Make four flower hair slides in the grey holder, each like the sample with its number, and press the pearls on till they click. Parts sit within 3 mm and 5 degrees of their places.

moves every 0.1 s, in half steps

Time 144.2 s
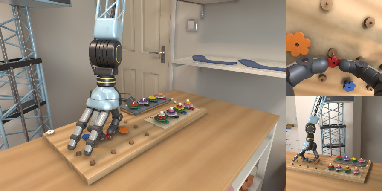C519 R471584396495599490454489412017t500478658i530617662m500518660r470618662e477410450

R490480498502508500500i500492506r500492506
R474486491506520498500t500502499m500497498r500492506e494492488
R464498487506526496500i500494504r500493505e489496474
R466510487506526496500r500496502e485506463
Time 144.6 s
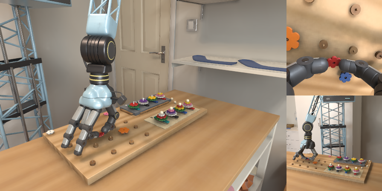C519 R466583394496600494441492419017t500478658i530610668m500518660r470609669e475408447

R476516491504518498500m500496498r500498501
R488516496502508498500i500498501m500495498r500499501
R494512500500504500500i500498502r500499501
Rt500501500i500500501m500496498r500499500
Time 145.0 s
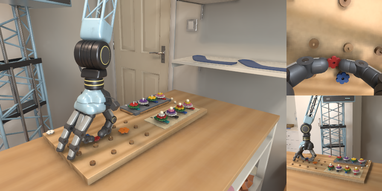C519 R463585393496600496436494424016t500478657i530608669m500518660r470608670e474410443

Ri500501500r500501499
R500500500i500501499
Ri500501499r500502499
Rt500501500m500498499
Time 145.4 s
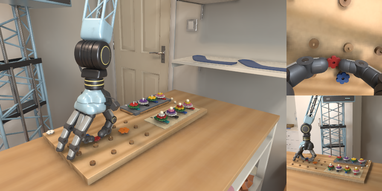C519 R463585393496600496436494423017t500478658i530609669m500518660r470609668e474411443

Rt500500499i500500501m500500501r500499501
Rt500499500m500501500r500498501
hold
Rt500498500i500499500m500502499
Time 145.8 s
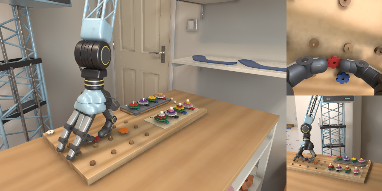C519 R463585393496600496436494423018t500477658i530609669m500519660r470607670e474411443

Rt500498500i500502499m500502500
Rt500495500i500505496m500506500r500505497
Rt500494500i500510492m500508500r500511493
Rt500496500m500506500r500512492
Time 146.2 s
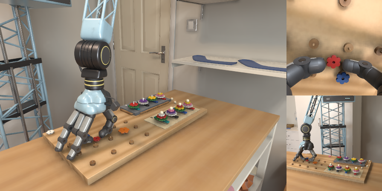C519 R463585393496600496436494423029t500472658i530610669m500525660r470615665e474411443

Ri500516487r500511492
Rr500507494
Rr500504496
R500502500504500496500r500502498
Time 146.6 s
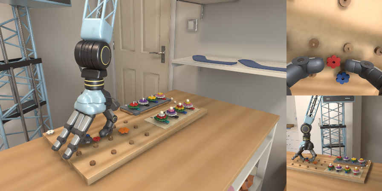C519 R463585394496600496436494423032t500471657i530621661m500527660r470620661e474411443

R500504498508500492500i500503497r500505496
R498504498510500492500i500503497r500505496
Rr500503497
Ri500503497
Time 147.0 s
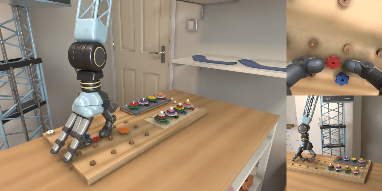C519 R463586393500600501436501423032t500471658i530620662m500527660r470623658e471410436

R502500500500500498500r500501499
Rr500503497
Ri500505495
Ri500506494
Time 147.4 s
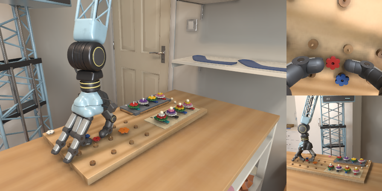C519 R463586393501600501436501423032t500471658i530619662m500527660r470622659e470410436

Rt500504500m500496500r500502498
Rt500505500m500495500
Rm500495500
Rt500503500m500495500r500503497
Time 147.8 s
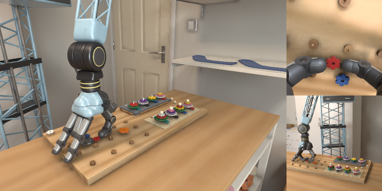C519 R463586393501600501436501423023t500475658i530619662m500522660r470621660e470410435

Rt500503500m500495500
Rm500495500
Rt500499500m500499500
Rt500500499i500504496m500498498r500503497
Rt500502498i500501500m500496497r500499501
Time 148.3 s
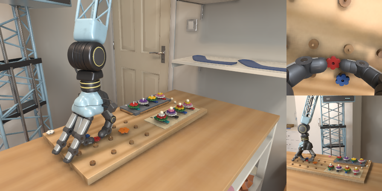C519 R463586393501600501436501423019t500476658i530619662m500519660r470621661e470410435

Ri500497502m500496498r500496504
R500494502t500503499i500495504m500496499r500494505
R500488502i500492506r500494504
R502478502i500492506r500494504
